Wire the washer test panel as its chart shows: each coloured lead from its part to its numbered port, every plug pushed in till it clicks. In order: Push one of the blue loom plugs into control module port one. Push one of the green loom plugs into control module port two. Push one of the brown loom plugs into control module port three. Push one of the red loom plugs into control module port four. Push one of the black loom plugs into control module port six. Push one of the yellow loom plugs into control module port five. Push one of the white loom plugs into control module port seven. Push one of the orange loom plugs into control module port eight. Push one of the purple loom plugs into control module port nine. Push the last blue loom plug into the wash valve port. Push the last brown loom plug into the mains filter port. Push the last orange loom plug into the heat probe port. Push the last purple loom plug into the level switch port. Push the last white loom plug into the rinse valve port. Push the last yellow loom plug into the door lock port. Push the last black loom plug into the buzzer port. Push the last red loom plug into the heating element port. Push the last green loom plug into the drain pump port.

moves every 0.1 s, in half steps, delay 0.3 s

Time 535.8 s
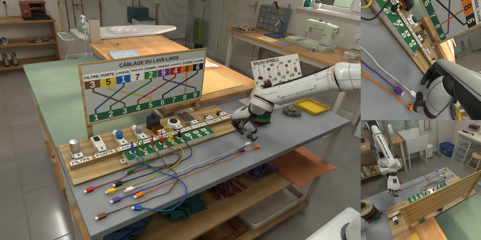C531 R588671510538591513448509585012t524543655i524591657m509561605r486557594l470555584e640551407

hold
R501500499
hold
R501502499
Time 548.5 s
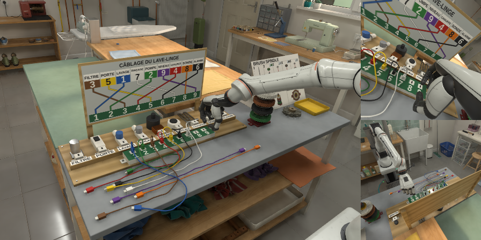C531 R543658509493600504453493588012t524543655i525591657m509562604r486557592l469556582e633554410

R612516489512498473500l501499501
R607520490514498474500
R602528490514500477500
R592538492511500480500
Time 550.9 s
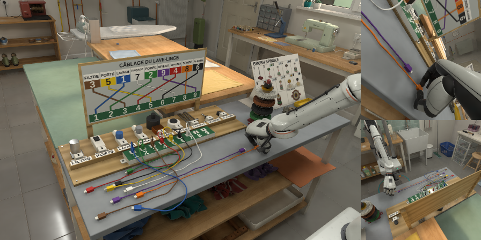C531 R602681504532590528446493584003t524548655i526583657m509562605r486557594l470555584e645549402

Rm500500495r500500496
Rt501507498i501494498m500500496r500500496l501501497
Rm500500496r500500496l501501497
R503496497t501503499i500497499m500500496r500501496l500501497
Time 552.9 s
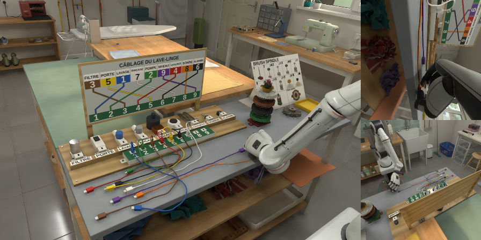C531 R607680494563554555438492578002t523549653i526581657m509564589r486561580l469559572e630553403

R501512499518502476500
hold
hold
R504502501499500499500
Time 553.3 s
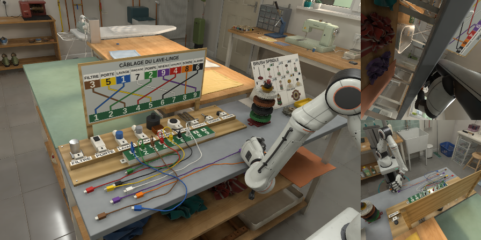C531 R607679494575522562438492578002t522549653i526581656m509564589r486561579l469559572e611565410

R504482501490498507500t504511496i502488494m500499502r500500501l501499501
R504458501482498521500t505519491i504481489
R497444503475498531500t505523488i505477486m500500501
R483446506471498539500t504524488m500501499r499500499
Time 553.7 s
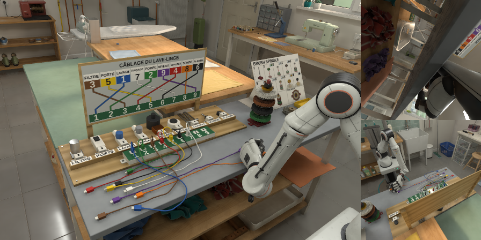C531 R607679494576518562438492578002t522549654i526581656m509564589r486561579l469559572e609567411

R465452510467500543500i505477486l500501499
R442460514465500547500
R427466515465500550500m500500499r500501499
R424468518464500549500
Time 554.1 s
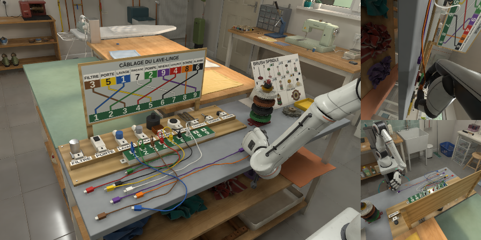C531 R605671494569544558438493578002t523549654i526581656m509564590r486561581l469559573e629553402

R425468519465498547500
R434470516470498546500
R439474514472500543500
R449478512476500536500
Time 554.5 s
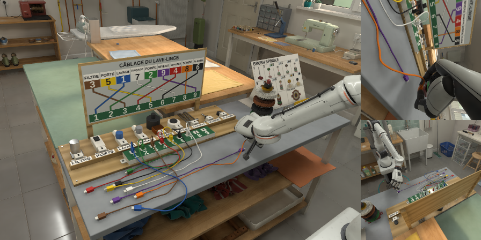C531 R589666497547578541442493581002t523549654i526581657m509564589r486561580l469560572e643548396

R458484509479500530500
R463486509482500527500
R463488509482500524500
R465490508482500524500
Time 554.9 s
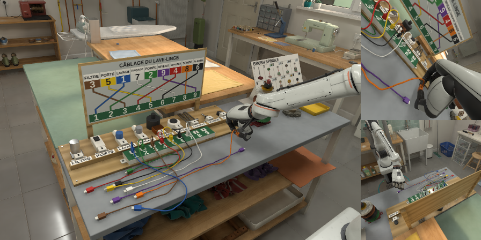C531 R573661499521595523444493582002t523549654i526581657m509564589r486561580l469560572e645547396

R463490509482500524500
R463490509482500524500
R462492510482498524500
R452494518483498523500
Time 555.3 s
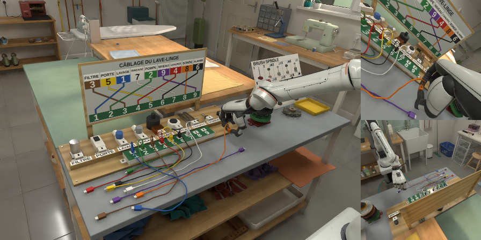C531 R563658500503599510445493583002t523549654i526581657m509564589r486561580l469560572e644548400

R441500526485500521500
R441510532489500517500
R448518536
R451520539497500503500
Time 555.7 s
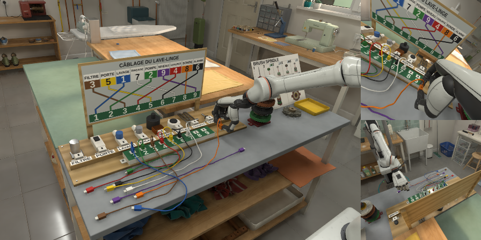C531 R553655504486599498446494584002t523549654i526581657m509564589r486561580l469560572e641550406

R451520536
R472514520
R492508503
hold
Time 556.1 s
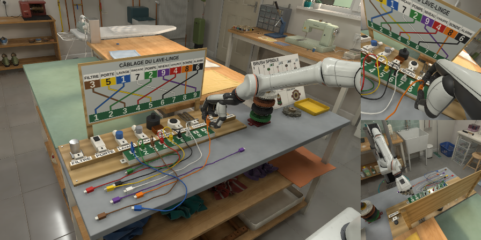C531 R540658512479598492446495584002t523549654i526581657m509564589r486561580l469560572e633556416

Rt503520490i504480488m500500499r500501499l500500499
Rt502516493i503483491m500501497r499502497l500501498
Rt502512495i502488493
Rt502511496i502488494m500501500r500500499l501500500
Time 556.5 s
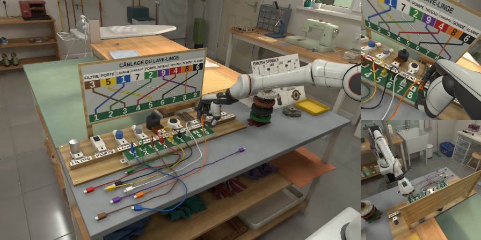C531 R536659515479597492446495584002t523549654i526581657m509564589r486561580l469560572e630559419

Rm500500502r500499501
R496506501500502500500
R485518504500508500500
R475528506500512497500
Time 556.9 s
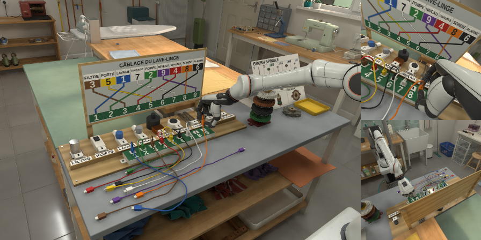C531 R536660515479597492446495584002t522549654i526581657m509565586r485562577l468561570e630559419

R472530506500512497500t502512495i502487493m500499501l501499501
R479526505501508499500t503515493i503485491
R490518504t503514494i503486492
R497512503500502500500t502512495i502488493m500500499
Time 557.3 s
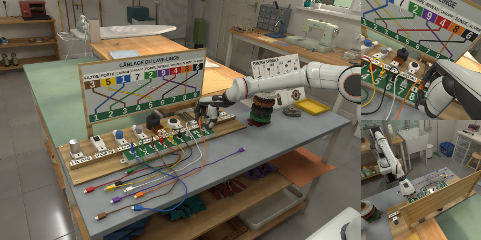C531 R534663516479597493450495586002t522549654i526581657m509565588r486561578l468560571e627561421

R501510501t502511496i502488494
R500508500
R500506500501500501500
R501510499t502512495i502487493m500500501
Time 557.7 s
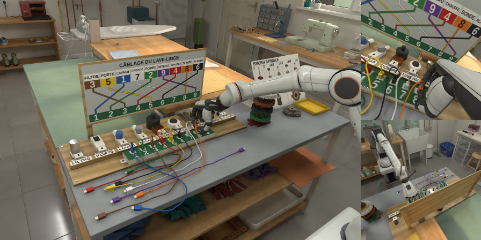C531 R529669517480598493454497589002t522549654i526581657m509564589r486561579l469559572e624564423

R503516497t503515494i503485492
R504516496t503517492i504483490
Rt503519491i504481488
Rt503521490i502479487
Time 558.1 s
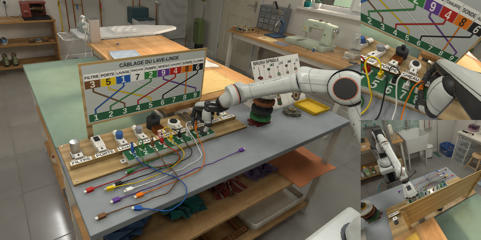C531 R529670517479598494454496589002t522549654i526580657m509564588r486561579l469559572e623565423

Rt503524489i499478487
Ri503477486
Ri504476485
hold
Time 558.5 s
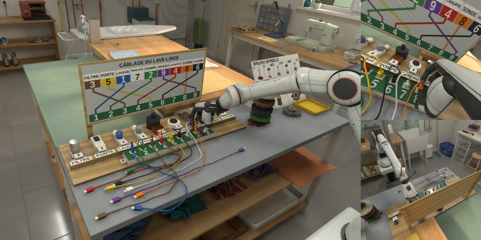C531 R529671517479598494454495589001t522550653i529580656m509564589r486561579l469559572e623565424

R506508497
R506506497499502499500
R506510497499504499500
R506514497
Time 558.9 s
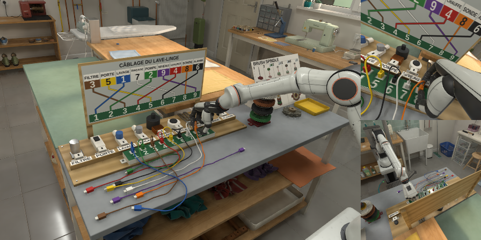C531 R529671517479598494454495589001t521550654i526581657m509564589r486561579l469559572e623565424

R506520497
R507524496
R507528496
R507528496
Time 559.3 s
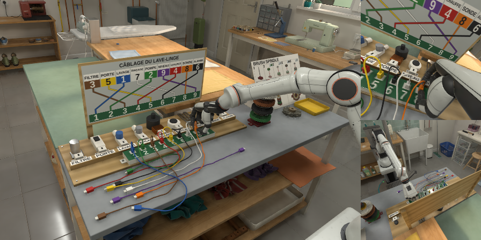C531 R529671517479598494456496590001t521550654i526581657m509564589r486561579l469559572e623565423

R507528496t507524488
R507528496499500499500
hold
hold
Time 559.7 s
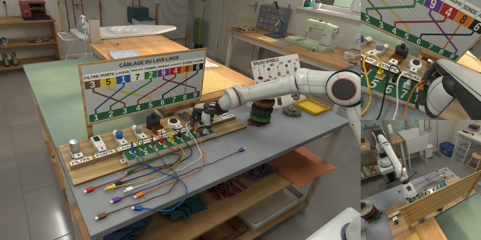C531 R529672517479598495456495590001t521550653i526581657m509564589r486561579l469559572e622565424

R503512497t503512495i502487493
R503498500t499500500i500499500l500500501
R503494500t500499500i500501500l500500501
R504492499t500499500i500502500l501500500
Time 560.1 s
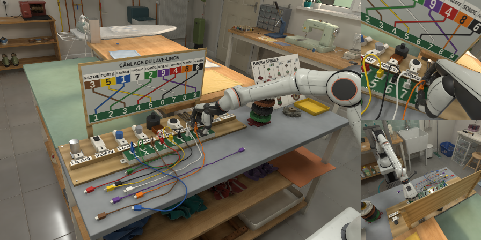C531 R529672517478597495456495590002t521550653i526581657m509564589r486561579l469559572e623565424

R503490497t500498500i500502500l501500500
R501486499t500498500i500502500
R501482499t501494500i499509499m500499506r500498505l501498503
R503472500t502496500i499508499m500499508l502496505
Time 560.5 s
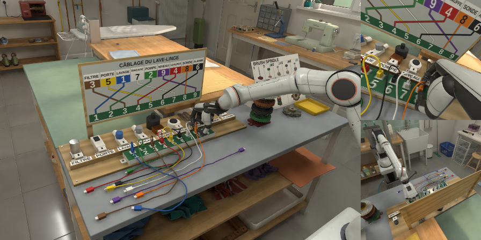C531 R529672517479598494456496590005t521547654i526583657m509564589r485561579l468559572e623565424

R508442497501500499500t503498501i499505500m500500508r500497510l500499506
R520418491503498494500m499500508r500499506l501499504
R553446477510496484500i500499500m499499507r500500505
R584488465517494474500m500500503r500500503l501500502
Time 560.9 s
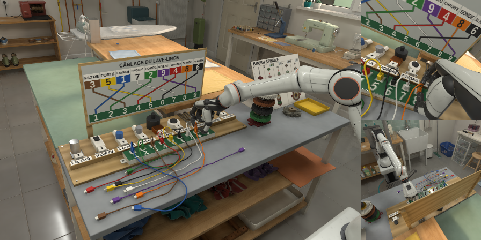C531 R529667517479598494456496590013t522543654i525591656m509563596r486559584l469556576e624564423

R601514456519492469500m500500503r500500503l500500502
R604520456519492466500r500500503l500500502
R605524455521492464500r500499502l500500502
R601526456519492466500m500500501r500499502l501500502
